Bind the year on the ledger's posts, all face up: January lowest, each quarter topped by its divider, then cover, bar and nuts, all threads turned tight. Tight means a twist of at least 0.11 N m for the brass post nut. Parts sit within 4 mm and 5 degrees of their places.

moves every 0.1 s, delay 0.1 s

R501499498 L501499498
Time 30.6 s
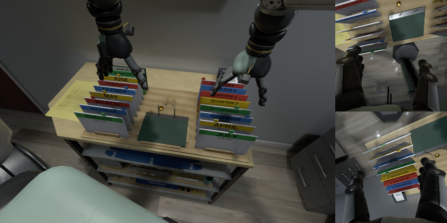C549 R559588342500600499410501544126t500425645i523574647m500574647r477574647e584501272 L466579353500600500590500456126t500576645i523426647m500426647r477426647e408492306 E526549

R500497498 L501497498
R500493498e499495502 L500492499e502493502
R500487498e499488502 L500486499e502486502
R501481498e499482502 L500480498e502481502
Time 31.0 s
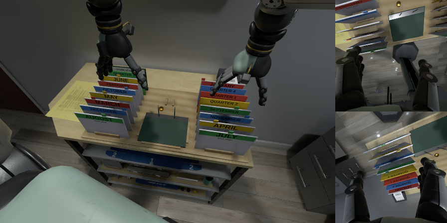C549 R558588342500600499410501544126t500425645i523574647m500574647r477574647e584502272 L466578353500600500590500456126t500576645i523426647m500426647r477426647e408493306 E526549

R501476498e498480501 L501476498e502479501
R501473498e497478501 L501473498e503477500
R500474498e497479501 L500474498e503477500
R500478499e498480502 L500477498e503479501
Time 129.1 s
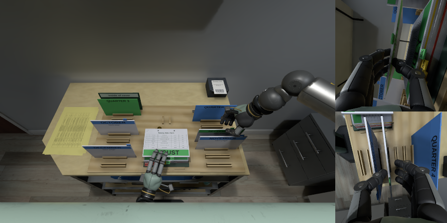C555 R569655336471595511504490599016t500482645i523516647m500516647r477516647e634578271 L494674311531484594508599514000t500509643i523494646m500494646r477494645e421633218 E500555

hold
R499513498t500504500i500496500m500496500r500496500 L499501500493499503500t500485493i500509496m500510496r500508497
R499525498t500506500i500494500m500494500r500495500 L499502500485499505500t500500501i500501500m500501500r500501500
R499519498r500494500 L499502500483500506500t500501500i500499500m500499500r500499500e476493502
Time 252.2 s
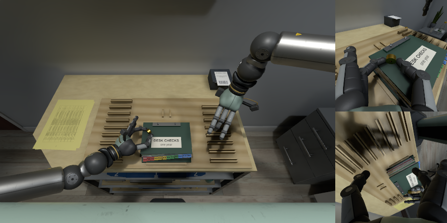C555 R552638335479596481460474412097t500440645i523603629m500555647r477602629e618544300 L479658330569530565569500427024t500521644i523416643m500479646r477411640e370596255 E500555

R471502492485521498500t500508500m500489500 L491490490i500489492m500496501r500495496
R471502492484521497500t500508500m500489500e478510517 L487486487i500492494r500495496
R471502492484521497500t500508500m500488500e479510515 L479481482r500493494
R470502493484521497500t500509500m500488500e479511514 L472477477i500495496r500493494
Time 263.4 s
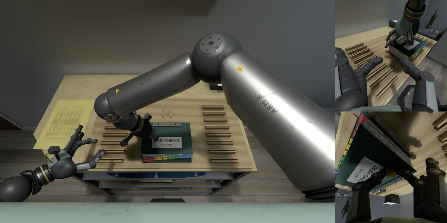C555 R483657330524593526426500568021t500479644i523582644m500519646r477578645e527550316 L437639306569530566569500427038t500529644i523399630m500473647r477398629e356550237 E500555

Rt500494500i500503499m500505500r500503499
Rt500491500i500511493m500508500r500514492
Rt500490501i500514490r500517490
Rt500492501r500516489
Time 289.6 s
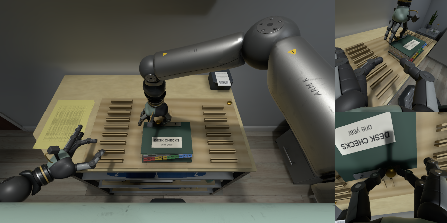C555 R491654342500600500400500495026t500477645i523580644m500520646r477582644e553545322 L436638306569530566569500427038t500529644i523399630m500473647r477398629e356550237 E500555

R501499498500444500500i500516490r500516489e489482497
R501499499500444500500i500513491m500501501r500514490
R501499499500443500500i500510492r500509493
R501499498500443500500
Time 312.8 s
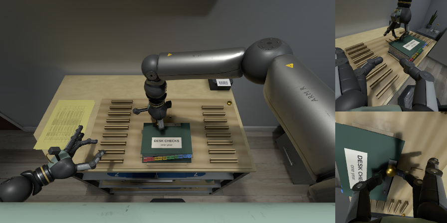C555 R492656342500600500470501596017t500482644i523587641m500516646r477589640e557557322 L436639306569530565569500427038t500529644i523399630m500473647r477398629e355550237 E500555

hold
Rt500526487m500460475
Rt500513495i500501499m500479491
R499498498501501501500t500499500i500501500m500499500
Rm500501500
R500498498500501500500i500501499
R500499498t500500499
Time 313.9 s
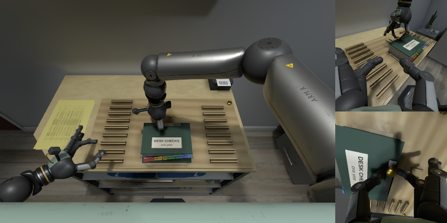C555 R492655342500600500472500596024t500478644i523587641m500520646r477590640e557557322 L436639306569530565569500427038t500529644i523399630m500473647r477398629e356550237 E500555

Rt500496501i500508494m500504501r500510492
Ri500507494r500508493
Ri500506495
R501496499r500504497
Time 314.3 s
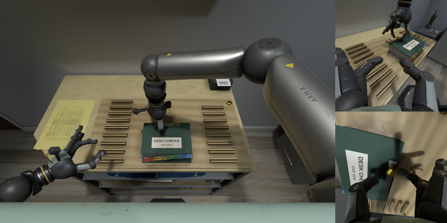C555 R492655342500600500472500596037t500472645i523598633m500527647r477599633e557557322 L436639306569530565569500427038t500529644i523399630m500473647r477398629e356550237 E500555

R501492499e499492500
R501487499i500501499e499485500
R501483498e498482501
R507481496500494501500e508483500
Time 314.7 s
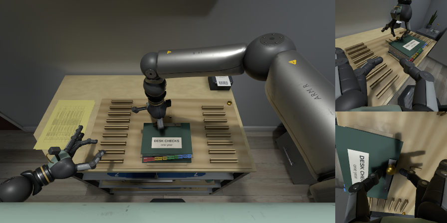C555 R492652342500600500472500596037t500472645i523602629m500527647r477602629e557553322 L436639306569530565569500427038t500529644i523399630m500473647r477398629e356550237 E500555

R515479493500484502500
R527478489500474503500i500502498
R537474485500468503500
R545473483501464502500
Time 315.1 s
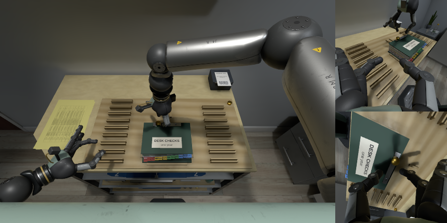C555 R498643339497600500451499587037t500472645i523601631m500527647r477602629e567545322 L437639306569530565569500427038t500529644i523399630m500473647r477398629e356550237 E500555

R548474483502462501500e547472487
R548477485502461500500
R547480487502460500500
R548484490503459499500
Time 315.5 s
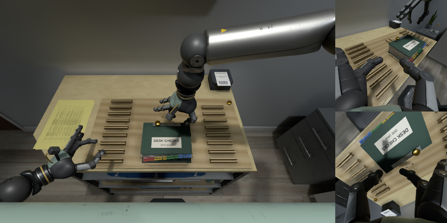C555 R517632332495600500412495547037t500472645i523601631m500527647r477602629e587534317 L436639306569530565569500427038t500529644i523399630m500473647r477398629e355550237 E500555

R547488493504459499500
R546492496504458498500e534489478
R544495500503458497500e530491479
R542498504503458497500e528494479
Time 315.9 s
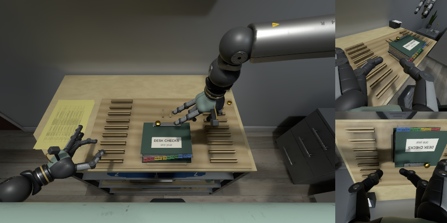C555 R537627329495600503401495487037t500472645i523601631m500527647r477602629e606529306 L436639306569530565569500427038t500529644i523399630m500473647r477398629e355550238 E500555

R540501507503458497500
R538504510503459497500
R536506513503459497500
R534509518503458496500
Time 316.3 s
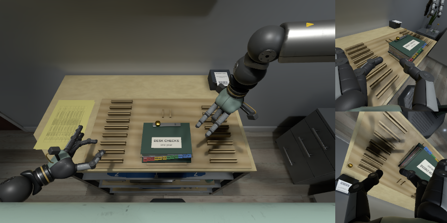C555 R554628332496600504428500431037t500472645i523601631m500527647r477602629e617528297 L436639306569530565569500427038t500529644i523399630m500473647r477398629e355551238 E500555

R532511521502458496500
R531514525501458496500
R529517528501458496500
R526519532501458496500
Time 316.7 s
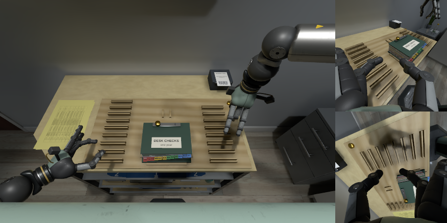C555 R569633342498600505483504401037t500472645i523601631m500527647r477602629e621531294 L436639306569530566569500427038t500529644i523399630m500473647r477398629e355551238 E500555

R525522536501458496500e488514515
R523524538500459496500e485518518
R521526540500460497500e482522520
R518528541500462497500e477523522
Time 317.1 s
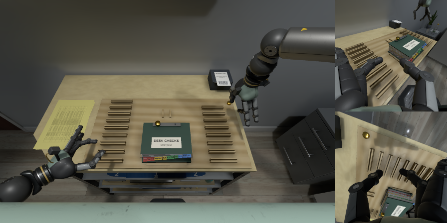C555 R580643357501600504545503411037t500472645i523601631m500527647r477602629e616536300 L436639306569530566569500427038t500529644i523399630m500473647r477398629e355550238 E500555

R516530540500465497500e471527524
R514532539500467498500e467530524
R513534538500467500500e462536523
R510532533499470500500e455540521
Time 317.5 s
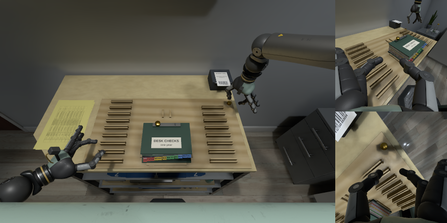C555 R588656375502600503584500446037t500472645i523601631m500527647r477602629e605547310 L436639306569530566569500427038t500529644i523399630m500473647r477398629e355550237 E500555

R507527524498476500500e450540518
R502520515498483501500e454534512
R499512506e472523505
R500506501501498500500
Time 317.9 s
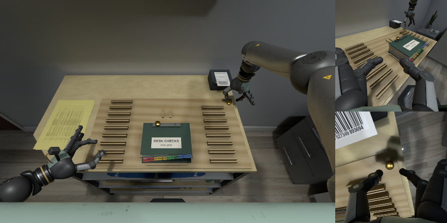C555 R591668387499600499598500481037t500472645i523601631m500527647r477602629e585563317 L436639305569530566569500427038t500529644i523399630m500473647r477398629e355550237 E500555

R501503498
R501502497
hold
hold
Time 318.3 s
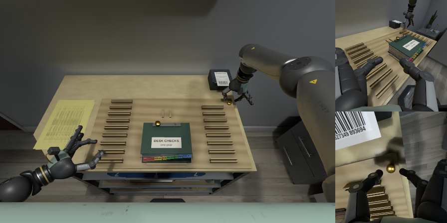C555 R591670388499600500598501482037t500472645i523601631m500527647r477602629e583566318 L436639305569530566569500427038t500529644i523399630m500473647r477398629e355550237 E500555

hold
hold
hold
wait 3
R500499498500503500500
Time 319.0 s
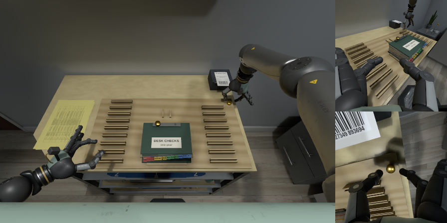C555 R591670387499600500598501482037t500472645i523601631m500527647r477602629e583566318 L436639306569530566569500427038t500529644i523399630m500473647r477398629e355550237 E500555

R500499497500510500500
R500500497500514500500
R500500497500516500500
R499500498500516500500
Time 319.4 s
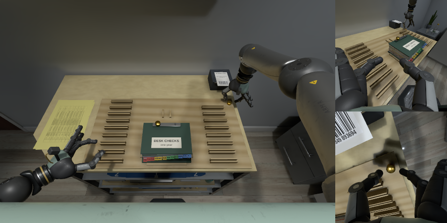C555 R591671387500600500595500467037t500472645i523601631m500527647r477602629e583566318 L436639306569530566569500427038t500529644i523399630m500473647r477398629e355550237 E500555

R500499498500516500500
R500500498500516500500
R500500497500516500500
R499500497500516500500
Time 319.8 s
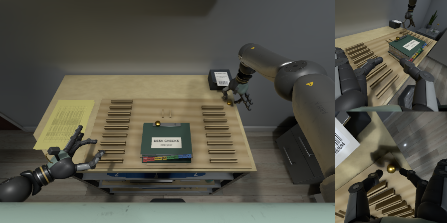C555 R590671387500600500584500445037t500472645i523601631m500527647r477602629e581568318 L436639306569530566569500427038t500529644i523399630m500473647r477398629e355550237 E500555

R500499498500516500500
R500500497500513500500
R500501497
R501502497
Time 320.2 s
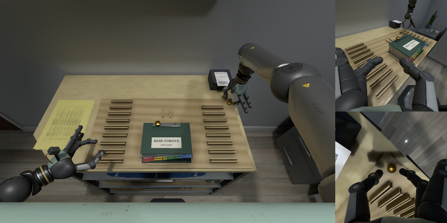C555 R590671387500600500570500429037t500472645i523601631m500527647r477602629e580570318 L436639305569530566569500427038t500529644i523399630m500473647r477398629e355550237 E500555

R501503498
R500504498
R499505498
R500505498
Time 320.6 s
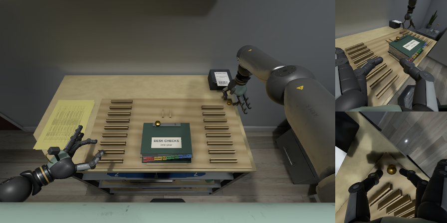C555 R590673387500600500571500429037t500472645i523601631m500527647r477602629e578572318 L436639306569530566569500427038t500529644i523399630m500473647r477398629e355550237 E500555

R501505498
R501504497
R500504497
R501499497
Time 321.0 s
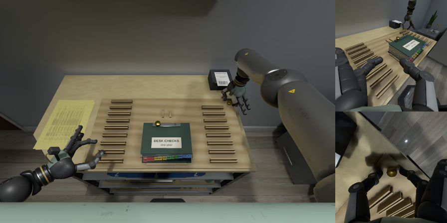C555 R590675387500600500571500429037t500472645i523601631m500527647r477602629e575575318 L436639306569530566569500427038t500529644i523399630m500473647r477398629e355550237 E500555

hold
hold
R500499498
hold
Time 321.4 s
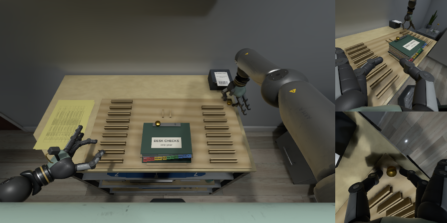C555 R590675387500600500570500429037t500472645i523601631m500527647r477602629e576574318 L436639306569530565569500427038t500529644i523399630m500473647r477398629e355550237 E500555

hold
R501499498t500501500i500502498m500499500
R501499499t500505500m500495500
Rt500508500m500492500
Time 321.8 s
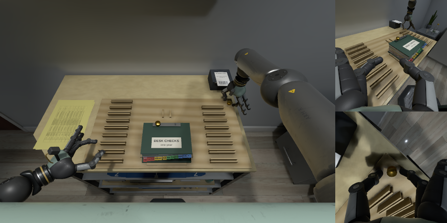C555 R590675387500600500571500429037t500472645i523601631m500527647r477602629e575574318 L436639306569530566569500427038t500529644i523399630m500473647r477398629e355550237 E500555

Rt500510500i500502498m500489500
Rt500503499m500495498
Rt500508498i500499501m500488496r500496503
Rt500511496i500496503m500483493r500494505
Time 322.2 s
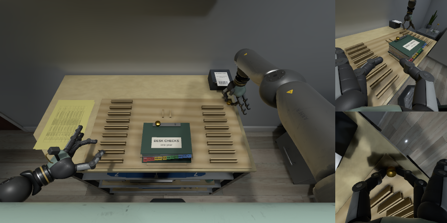C555 R590675388500600500571500429021t500479645i523600632m500519646r477601630e575575318 L436639306569530566569500427038t500529644i523399630m500473647r477398629e355550237 E500555

Rt500512496i500494505m500483494r500494505
R500496497t500512496i500493505m500483494r500494505
R501493497i500494505r500494505
R501490498501501500500i500494504r500493505
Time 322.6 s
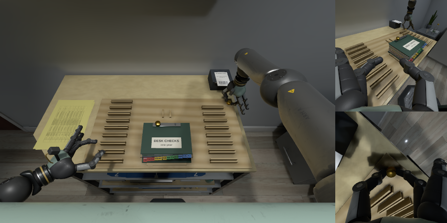C555 R590675388500600500571500429019t500481644i523593637m500518646r477595636e575574318 L436639305569530565569500427038t500529644i523399630m500473647r477398629e355550237 E500555

R499488496500500500500i500494504r500493504
R490484494499493501500
R480482491498486501500i500496502m500482493r500495503
R469484487497482500500r500493504
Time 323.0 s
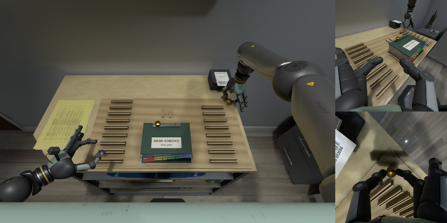C555 R587669387500600499575500434019t500481644i523587641m500518646r477587640e580569318 L436639305569530565569500427038t500529644i523399630m500473647r477398629e355550237 E500555

R460487484496479500500i500497501
R456488481497478501500i500496502r500496502
R458489479498479501500i500495502r500498501
R460490478498479501500
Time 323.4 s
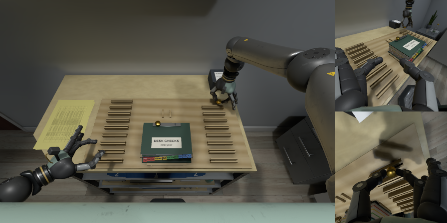C555 R569664380500600495592498461019t500481644i523583643m500518646r477581644e585561318 L436639305569530565569500427038t500529644i523399630m500473647r477398629e355550237 E500555

R459490477498479501500i500496502r500498501
R459490476499480501500
R459489475500480501500
R462489474500480501500
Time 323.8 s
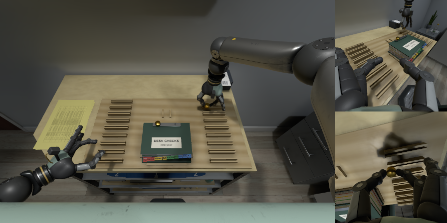C555 R551660370501600493600498491019t500481644i523578645m500518646r477579645e585555318 L436639306569530565569500427038t500529644i523399630m500473647r477398629e355550237 E500555

R463489473500480501500
R464489473500481501500
R463489473501481501500
R463489471501480501500
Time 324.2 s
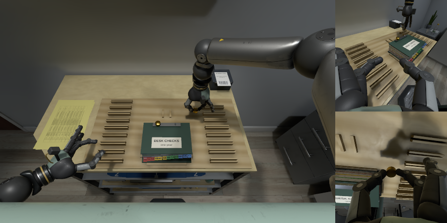C555 R534655359502600495598499522019t500481644i523578645m500518646r477579645e583551319 L436639306569530565569500427038t500529644i523399630m500473647r477398629e355550237 E500555

R464489470501480502500
R464488470501480502500
R466490470502481502500
R471492474502482502500
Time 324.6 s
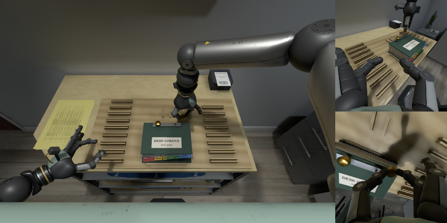C555 R518650347501600498587500550019t500481644i523578645m500518646r477579645e578547320 L436639306569530565569500427038t500529644i523399630m500473647r477398629e355550237 E500555

R480496481502485501500
R490501489501491501500
R497504496
R501503499
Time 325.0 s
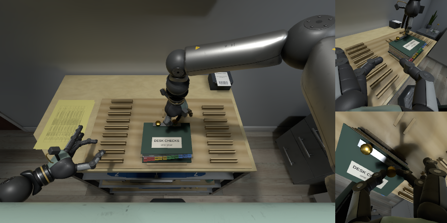C555 R510650340500600500576500565019t500481644i523578645m500518646r477579645e574546321 L436639306569530565569500427038t500529644i523399630m500473647r477398629e356550237 E500555

hold
hold
hold
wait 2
R502499501
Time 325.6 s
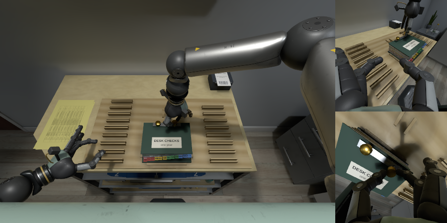C555 R510650340500600500576500565019t500481644i523578645m500518646r477579645e574546321 L436639306569530566569500427038t500529644i523399630m500473647r477398629e355550237 E500555

hold
hold
Rt500512495m500483494
hold
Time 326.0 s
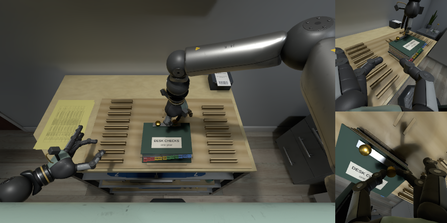C555 R510650341500600500576500565019t500481644i523578645m500518646r477579645e574546321 L436639306569530565569500427038t500529644i523399630m500473647r477398629e355550237 E500555

Rt500511496m500482493
R502501499
R503503500
R503503500
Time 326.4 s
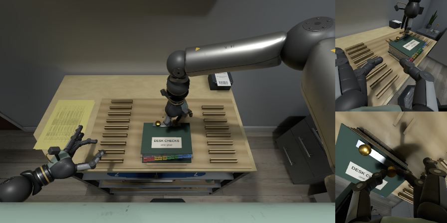C555 R511651341500600500576500565019t500481644i523578645m500518646r477579645e574546321 L436639306569530566569500427038t500529644i523399630m500473647r477398629e355550237 E500555

R502502500
R502502500
R501503501
R501503502
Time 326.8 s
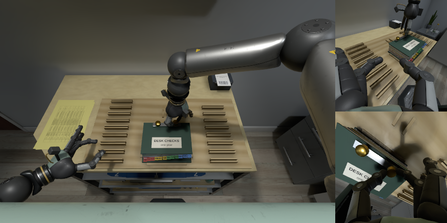C555 R511652341500600500576500565019t500481644i523578645m500518646r477579645e574547321 L436639306569530565569500427038t500529644i523399630m500473647r477398629e355550237 E500555

R501503501
R501503500
R501503500
R501503500
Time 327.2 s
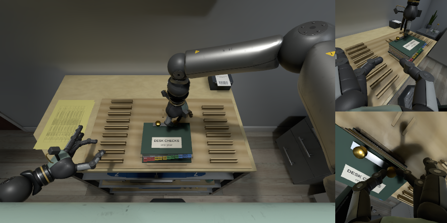C555 R511654342500600500576500565019t500481644i523578645m500518646r477579645e574548322 L436639306569530566569500427038t500529644i523399630m500473647r477398629e355550237 E500555

R501499499
hold
hold
hold
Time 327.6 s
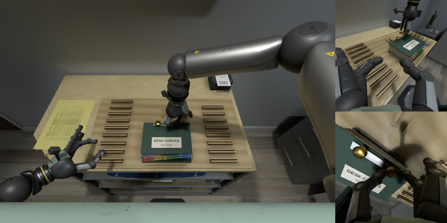C555 R511654342500600500576500565019t500481644i523578645m500517646r477579645e574549321 L436639306569530565569500427038t500529644i523399630m500473647r477398629e355550237 E500555

hold
R501500499500510500500
R501501498500522500500t500513495m500480492
R501501498500537500500t500514495m500479491
R502500498500551501500
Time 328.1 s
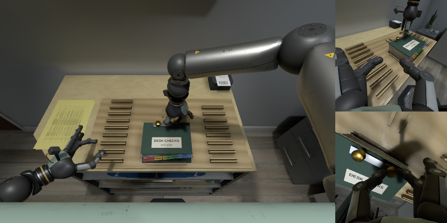C555 R511654342500600500585500552019t500481644i523578645m500517646r477579645e574550321 L436639306569530566569500427038t500529644i523399630m500473647r477398629e355550237 E500555

R502500498499557501500
R501501498499558500500e499509500
R501500497500559500500e497502501
R500500497500559500500e498498500
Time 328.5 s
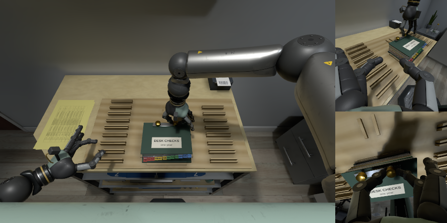C555 R511654342500600500596500473019t500481644i523578645m500517646r477579645e576555321 L436639306569530565569500427038t500529644i523399630m500473647r477398629e355550237 E500555

R500500497500559500500e498501500
R500500497500559500500e498500500
R500500497500559501500e498502501
R499500497499558501500e497500501
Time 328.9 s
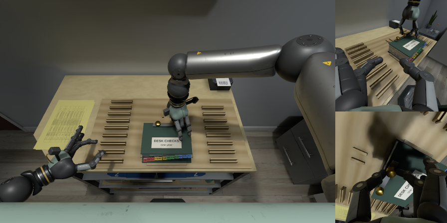C555 R512654342501600500539500408019t500481644i523578645m500517646r477579645e576555321 L436639306569530565569500427038t500529644i523399630m500473647r477398629e355551237 E500555

R499500498499558501500e497502501
R499500498500558500500e497499500
R499500498500558500500e496500501
R498500498500554501500e497500501
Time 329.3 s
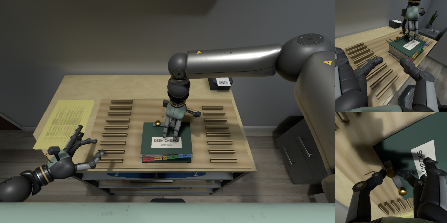C555 R511654341501600500454500411019t500481644i523578645m500517646r477579645e575555321 L436639306569530566569500427038t500529644i523399630m500473647r477398629e355550237 E500555

R499498499500534501500
R499497499e497494501
R499498499500502500500e495492501
R499498499e496497501
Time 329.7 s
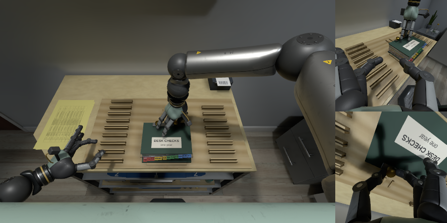C555 R511654341500600500416500446019t500480645i523578645m500517646r477579645e575553321 L436639306569530566569500427038t500529644i523399630m500473647r477398629e355550237 E500555

hold
R499498499500499501500
hold
hold
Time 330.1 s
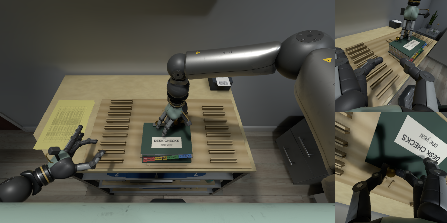C555 R511654341501600500415500447019t500480645i523578645m500517646r477579645e575553321 L436639306569530565569500427038t500529644i523399630m500473647r477398629e355550237 E500555

R499497499
R499496499
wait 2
R499498500500496500500t500508497m500490496
R499500500500492501500t500501500m500499500
R499500500501482501500t500499500m500501500
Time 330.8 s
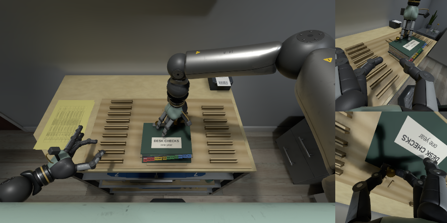C555 R511654341501600499416500445019t500480645i523578645m500517646r477579645e574553321 L436639306569530565569500427038t500529644i523399630m500473647r477398629e355550237 E500555

R500499500501470500500
R500499499500457500500t500499500m500501500
R501499499500447500500m500501500e495484501
R501499498500443500500t500498500m500502500
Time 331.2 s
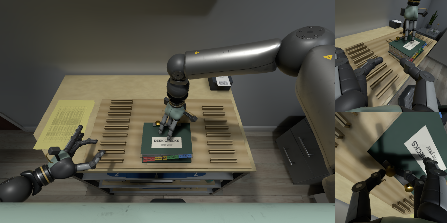C555 R511654341500600500447500415023t500478645i523578645m500519646r477579645e574550321 L436639306569530565569500427038t500529644i523399630m500473647r477398629e355551237 E500555

R502499498500442500500
R502499499501442500500
R502499500501442500500i500508496m500501500r500508496e491482499
R502499500500442500500i500514492m500501500r500514492
